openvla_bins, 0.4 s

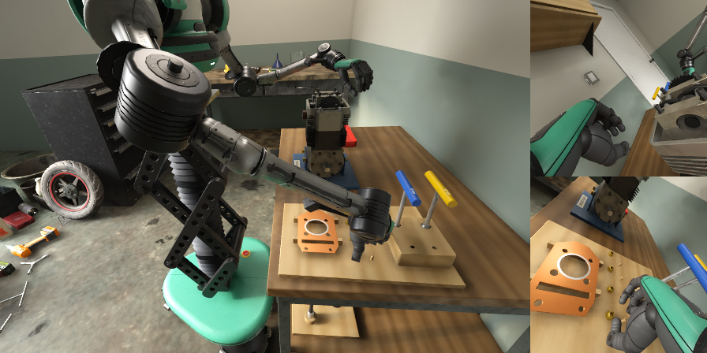R 213 165 571, 8 84 54, 48 -50 72, 14, tips 17 27 106, 17 68 108, 7 44 73, -10 42 62, -22 40 57. L 313 -292 849, 32 95 -4, -32 15 94, 16, tips 15 -31 124, 21 -62 125, 4 -62 125, -12 -63 122, -28 -65 109. Base. Camera 1242, -6 -86 -51

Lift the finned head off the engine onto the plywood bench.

128 124 125 128 128 128 38 128 128 128 128 128 128 128 128 128 128 128 130 129 128 129 128 128 128 128 128 128 43 128 128 128 128 128 128 128 128 128 128 128 128 128 128 128 128 128 128
